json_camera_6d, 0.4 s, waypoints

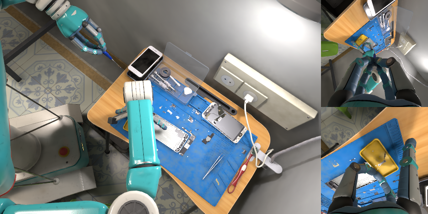R -68 44 784, -5 36 93, 32 -88 36, 0, tips 0 -5 111, 84 0 118, 0 6 111, -87 0 116. L -172 -168 652, 60 57 56, 42 -82 39, 4, tips 0 8 123, 8 0 123, 0 -9 123, -10 0 123. Base. Camera 785, 5 -36 -93
{"right": {"position": [-0.068, 0.044, 0.784], "rotation": [-0.946, -0.317, 0.069, 0.320, -0.877, 0.358], "gripper": 0.000, "thumb": [0.000, -0.005, 0.111], "index": [0.084, 0.000, 0.118], "middle": [0.000, 0.006, 0.111], "ring": [-0.087, 0.000, 0.116]}, "left": {"position": [-0.172, -0.168, 0.652], "rotation": [-0.684, 0.001, 0.730, 0.417, -0.820, 0.392], "gripper": 0.004, "thumb": [0.000, 0.008, 0.123], "index": [0.008, 0.000, 0.123], "middle": [0.000, -0.009, 0.123], "ring": [-0.010, 0.000, 0.123]}, "base": [0.000, 0.000, 0.000]}

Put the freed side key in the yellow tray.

{"right": {"position": [-0.081, 0.047, 0.796], "rotation": [-0.994, -0.108, -0.016, 0.094, -0.926, 0.366], "gripper": 0.000, "thumb": [0.000, -0.002, 0.109], "index": [0.087, 0.000, 0.116], "middle": [0.000, 0.001, 0.107], "ring": [-0.087, 0.000, 0.116]}, "left": {"position": [-0.171, -0.167, 0.652], "rotation": [-0.684, 0.001, 0.730, 0.417, -0.820, 0.391], "gripper": 0.000, "thumb": [0.000, 0.001, 0.118], "index": [-0.004, -0.002, 0.116], "middle": [0.001, 0.003, 0.116], "ring": [0.003, -0.002, 0.116]}, "base": [0.000, 0.000, 0.000]}
